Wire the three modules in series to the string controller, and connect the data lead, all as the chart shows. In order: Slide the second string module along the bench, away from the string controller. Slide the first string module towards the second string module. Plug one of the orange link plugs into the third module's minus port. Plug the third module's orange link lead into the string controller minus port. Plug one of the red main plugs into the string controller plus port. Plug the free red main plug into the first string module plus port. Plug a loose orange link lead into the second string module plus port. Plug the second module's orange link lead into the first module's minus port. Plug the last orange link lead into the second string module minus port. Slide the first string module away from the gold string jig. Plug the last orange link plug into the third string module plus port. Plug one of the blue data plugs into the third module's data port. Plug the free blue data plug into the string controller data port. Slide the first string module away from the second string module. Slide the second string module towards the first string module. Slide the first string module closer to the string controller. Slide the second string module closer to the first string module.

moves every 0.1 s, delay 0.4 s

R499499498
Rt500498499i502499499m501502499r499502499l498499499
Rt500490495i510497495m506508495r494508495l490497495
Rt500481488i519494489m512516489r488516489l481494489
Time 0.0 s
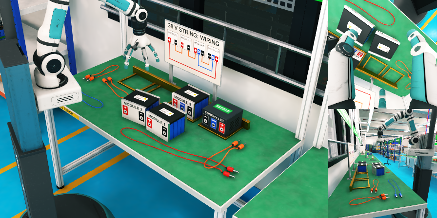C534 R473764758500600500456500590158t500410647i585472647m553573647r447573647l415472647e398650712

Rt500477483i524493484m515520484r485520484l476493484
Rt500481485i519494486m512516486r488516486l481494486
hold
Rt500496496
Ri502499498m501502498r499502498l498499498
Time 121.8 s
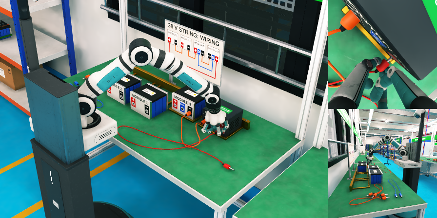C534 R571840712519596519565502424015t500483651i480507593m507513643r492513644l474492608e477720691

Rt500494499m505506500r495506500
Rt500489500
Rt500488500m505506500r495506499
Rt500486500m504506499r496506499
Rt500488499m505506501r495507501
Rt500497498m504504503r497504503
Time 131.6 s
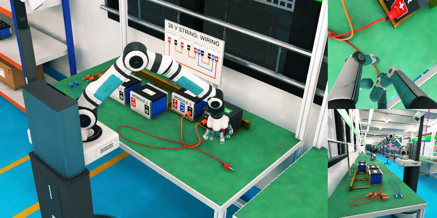C534 R570827682517597518571501430035t500477644i480507593m515522646r485521646l474492608e473712664

R501499491499522499500
R501500489499527499500
R501500487498530499500
R501500487498531499500
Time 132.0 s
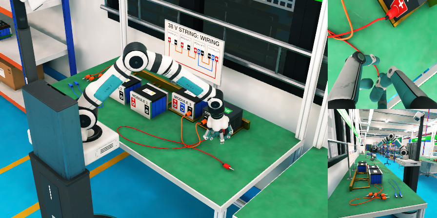C534 R570827681517597518568501427035t500477644i480507593m515522646r485521646l474492608e473711663

R501500488499532500500
R501500488499532500500
R502500487498532500500
R502500487498532500500
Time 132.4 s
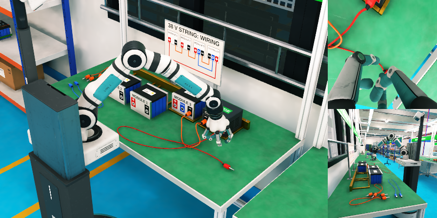C534 R571827676523597508536499407035t500477644i480507593m515522646r485521646l474492608e471710664

R502500487498532500500
R502500487498531501500
R502500487499530501500
R502500488499528500500
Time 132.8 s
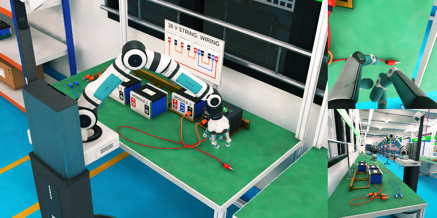C534 R572828670524597495489497401035t500477644i480507593m515522646r484521646l474492608e472711665

R501500491499522500500
R500499494499515500500
R499499497499508500500
R499499499
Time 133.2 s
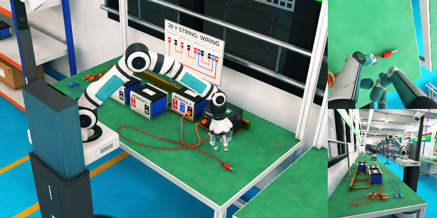C534 R573828664517597483446495416035t500477644i480507593m515522646r484521646l474492608e476714666

hold
hold
hold
hold
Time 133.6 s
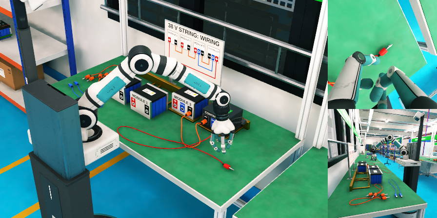C534 R573828661512597478427493432035t500477644i480507593m515522646r484521646l474492608e478716666

hold
R499499501
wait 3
R500510496500498500500t500498501
R501522492501496500500
R503529491501496500500
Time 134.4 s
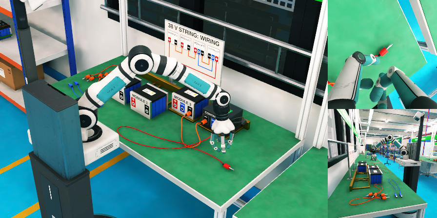C534 R573828662512597478427493432035t500477644i480507593m515522646r484521646l474492608e478716666

R503529491500496500500
R502525493500497500500
R502520495
R502517496
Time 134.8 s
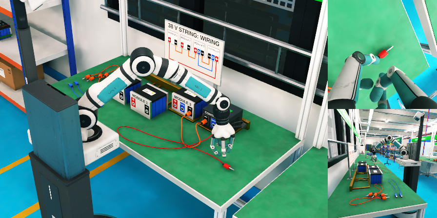C534 R574835660512597479429494430036t500475645i480507593m515522646r484521646l474492608e480718665

R501514496t500500501
R500508498
R499502499
hold
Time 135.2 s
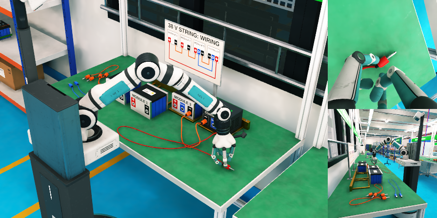C534 R576846657513597479432494427036t500475645i480507593m515522646r484521646l474492608e485724664

Rr500501501
Rt500510500m496493501r505494501
Rt500511502m494491498
Rt500512501m492489496r507490496
Rt500516496m491488493r509487492
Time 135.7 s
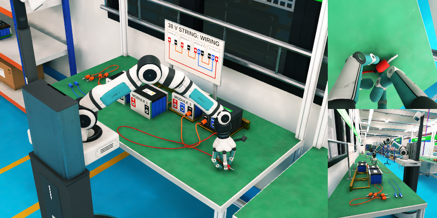C534 R576849656513597479432494427036t500475646i480507593m515522646r485521646l474492608e487726664

Rt500518493m491487491
Rt500522489m491487491
Rt500526485m492486491
Rt500529481
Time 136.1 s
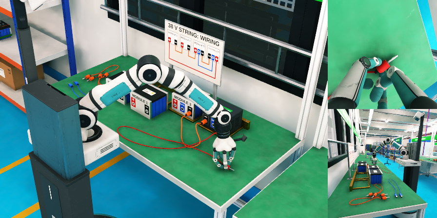C534 R576849656513597479432494427020t500484649i480507593m511516646r489515646l474492608e487726664

Rt500529480r505489493
Rt500529479
hold
hold
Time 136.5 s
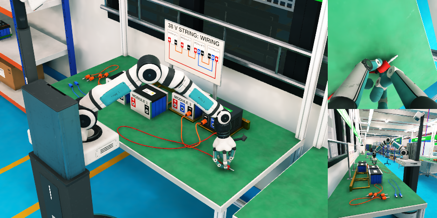C534 R576849656513597479432494427018t500487649i480507593m510516646r491516646l474492608e486726664

R498485500
R495472502500499500500
R483470511500495500500
R470477520500491500500
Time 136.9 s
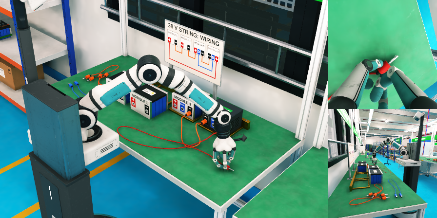C534 R576849656513597479432494427019t500489648i480507593m510518646r490519646l474492608e487726664

R462483525501489500500
R459489527501488500500
R458492527501487500500
R458492527501487500500
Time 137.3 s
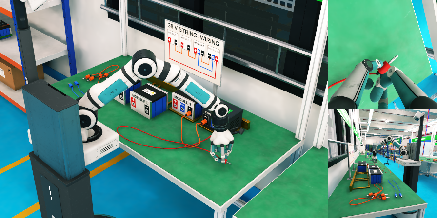C534 R571840659514597480435494424019t500490647i480507593m510519646r490519646l474492608e482720664

R458491527501487500500
R458491527501488500500
R458492526501488500500
R458492526501488500500
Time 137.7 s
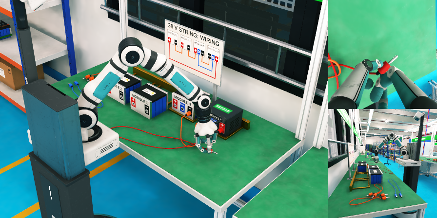C534 R554835671518597484451495413019t500490647i480507593m510519646r490519646l474492608e468708668

R458492527501487500500
R459493527501487500500
R460495528501488500500
R460496529501488501500
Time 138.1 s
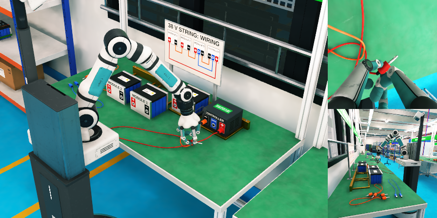C534 R536832684522597489468496405019t500490647i480507593m510519646r490519646l474492608e454700670

R461498531501487501500
R462500531501487500500
R463501532501488500500
R463501532501488501500
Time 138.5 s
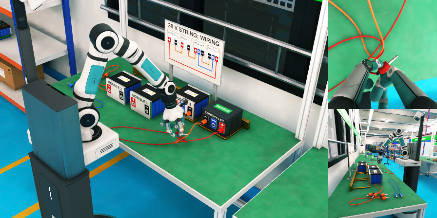C534 R518829696524597494487497401019t500490647i480507593m510519646r490519646l474492608e441695671

R463502533501487501500
R464502533501487501500
R464502533502487501500
R464502532502488501500
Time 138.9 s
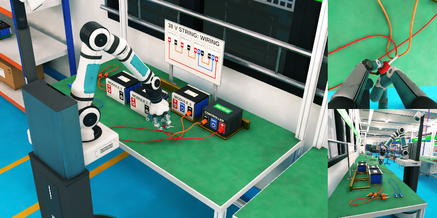C534 R502829711525597499506497400019t500490647i480507593m510519646r490519646l474492608e432692671

R463502532501488500500
R463502533501487500500
R464502533501487501500
R464502533501487501500
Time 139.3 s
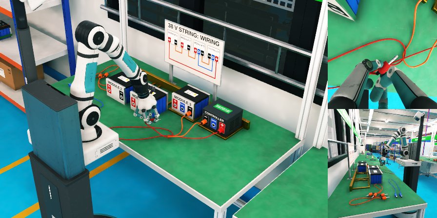C534 R486830726524597505525498403019t500490647i480507593m510519646r490519646l474492608e428692673

R464502532502487501500
R464502532502488501500
R464502533501488501500
R465502533501487501500
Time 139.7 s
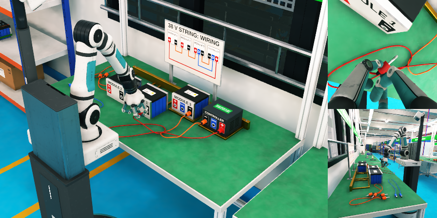C534 R469831741523597510543499410020t500490647i480507593m510519646r490519646l474492608e425692676

R471506534501488501500
R480510533501490501500
R495514526501494501500
R507515517
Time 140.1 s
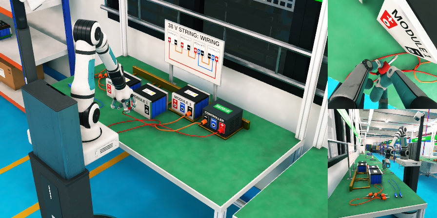C534 R453832756521597515559500420020t500490647i480507593m510519646r490519646l474492608e423693683

R508509507
R503502501
hold
hold
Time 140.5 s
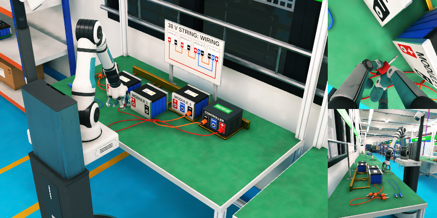C534 R447838769518597518569500427020t500490647i480507593m510519646r490520646l474492608e422697694

hold
hold
hold
R501499498
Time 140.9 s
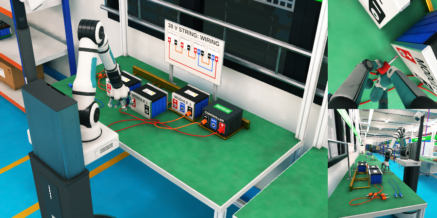C534 R449839770518597518569501427020t500490647i480507593m510519646r490520646l474492608e424699697

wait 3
R501499499
R502499501501502500500
R503500502
R503500502500502501500
R504500502
R504500502500501500500
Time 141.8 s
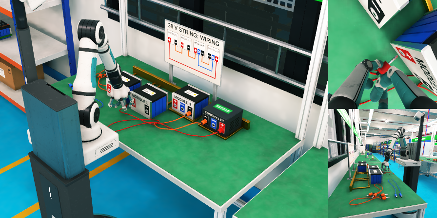C534 R449839770518597518569501427020t500490647i480507593m510519646r490520646l474492608e424699697

R503500502
R503499503
R504498503
R505498503
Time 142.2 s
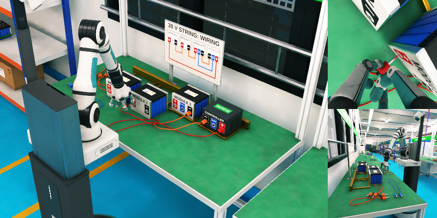C534 R451840771518597518567502425020t500490647i480507593m510519646r490520646l474492608e425699698

R504499503
R504499503501500500500
R504499504
R505499504
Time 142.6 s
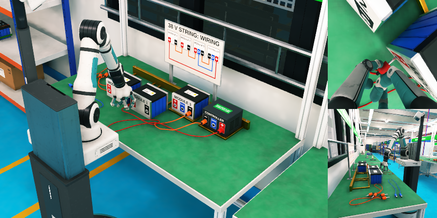C534 R452840773518597518566502425020t500490647i480507593m510519646r490520646l474492608e425700699

R505499504
hold
hold
R502498501t500504497m497490495r502493496
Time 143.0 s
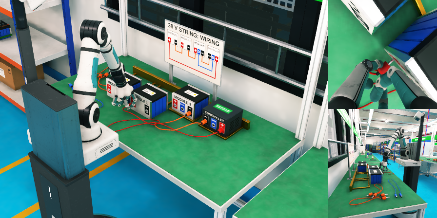C534 R454840774518597518566502425020t500490647i480507593m509519646r490520647l474492608e426701700

Rt500489500m505506500r495506500
Rt500489500m505506499r496506499
Rt500487501r496507499
Rt500486500i500499502m502504500r499504500
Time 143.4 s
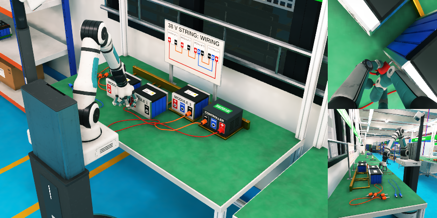C534 R455840775518597518566502425020t500490647i480507593m509519646r490520647l474492608e426701701

Rt500491499i501499503m499500501r501500501
Rt500496499i501499505m498497502r502498501
Ri502499505m496493501r502497501
Rt500501500i503500505m498496501
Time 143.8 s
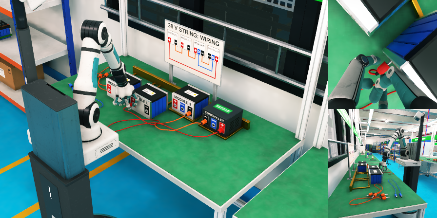C534 R455840776518597519566502425037t500478648i480507592m513524645r486525645l474492608e426701701

Rm499499500
R501499500i504501501m501502499
Ri503502499
R501499499
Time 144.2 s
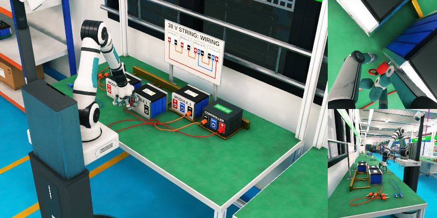C534 R455840776518596519566502425038t500471647i480506594m511521647r487524647l474492608e426701701

R498499495499498501500
R495500490498497500500
R493501487498496500500i500500501m501500500r499499500
R493501488499496500500t500501500m503499501r498499500
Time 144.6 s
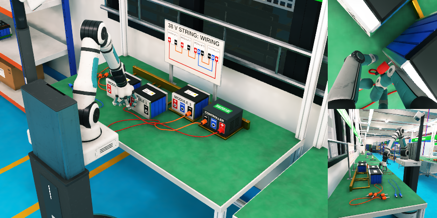C534 R455840776519596519567502425037t500472647i481507593m511522646r488524647l474492608e426701701

R496500492r498498500
Rt500501500m503499501r498499500
Rt500501500
Rm501500500
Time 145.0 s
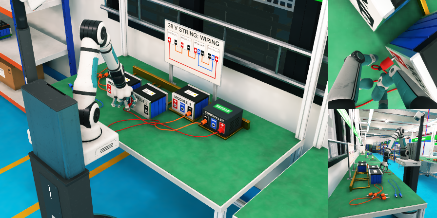C534 R453841772518597518570500429037t500472647i483508594m511522646r487523647l474492608e426700699

Rt500505502m498496500r502496500
Rt500508500m496494498r503495499
Rm496493497r504493497
Rt500510498m495493496r505493496
Rt500510497m495493497r505493496
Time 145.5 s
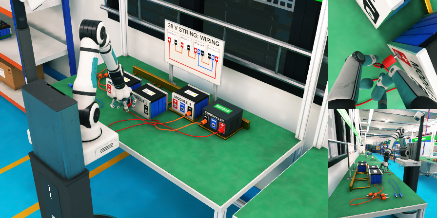C534 R452841771518597518571500429037t500473647i483508594m515521647r485522647l474492608e425700699

Rt500510497m496494497r504494497
Rt500511496m496494497r504495498
Rt500511495m497493496r504495498
Rt500514491r504495498
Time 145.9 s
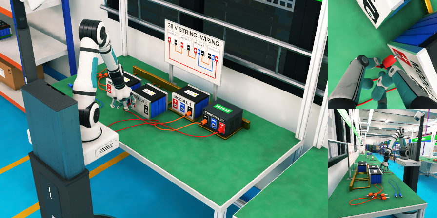C534 R452841771518597518571500429019t500483647i483508594m510514644r489515644l474492608e425700699

Rt500515490r504495497
Rr504494497
Rt500513491r504494496
Rm498491496
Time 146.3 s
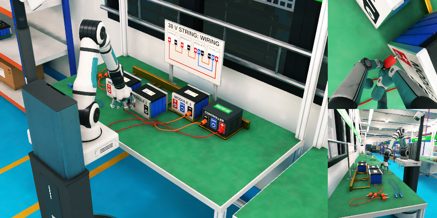C534 R452841771518597518571500429008t500490645i483508594m507513643r493509642l474492608e425700699

hold
R503499502
R505499505
R507498507
R509498509
R510499511
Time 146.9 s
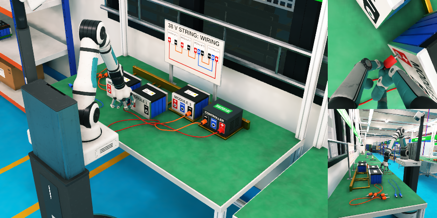C534 R452841771518597518571500429007t500491645i483508594m507514644r494508642l474492608e425700699

R511499511
R511499510
R510498510
R510498511t500509494
